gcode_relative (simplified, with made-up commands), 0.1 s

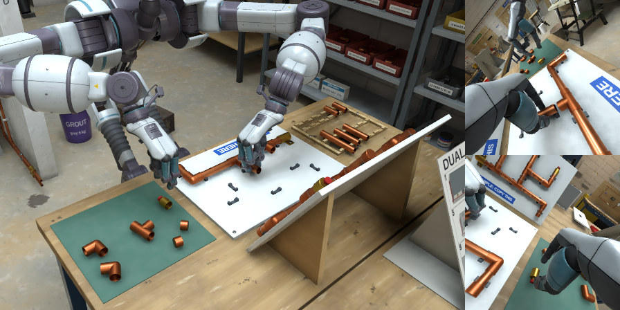R 690 -303 891, 0 1 -100, 100 1 0, 20, tips 21 29 153, 22 86 155, 9 54 93. L 751 -28 847, 13 0 -99, -5 100 -1, 5, tips 22 -42 153, 24 -78 155, 9 -56 79. Base. Camera 1481 -783 1607, -61 55 -57, 65 76 4

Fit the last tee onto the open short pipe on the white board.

T1 G91 G1 X4.0 Y-5.2 Z0.0 A0.0 B0.0 C-4.1 S20.9
T2 G91 G1 X0.0 Y0.0 Z0.0 A0.0 B0.0 C0.0 S0.0
